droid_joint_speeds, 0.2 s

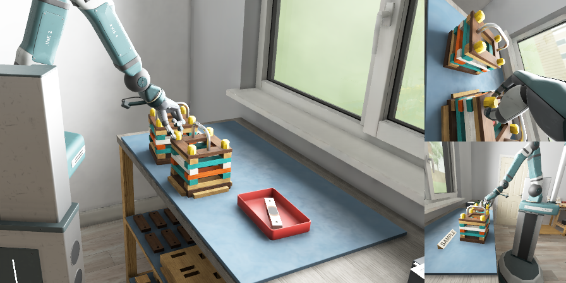R joints 53 11 142 -15 -35, 313 -347 177, -17 -35 -92, 90 -44 0, 14, tips 15 27 124, 15 67 126, 6 43 74. Torso joints 663. Base. Camera -1036 -507 714, 92 3 -38, 4 -100 3

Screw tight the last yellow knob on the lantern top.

[0.05, 0.01, -0.11, 0.25, 0.57, 1.00, 0.000, 0.000, 0.000, 0.000, 0.009, -0.001, 0.000, 0.000, 0.000, 0.000, 0.000, 0.000, 0.00]
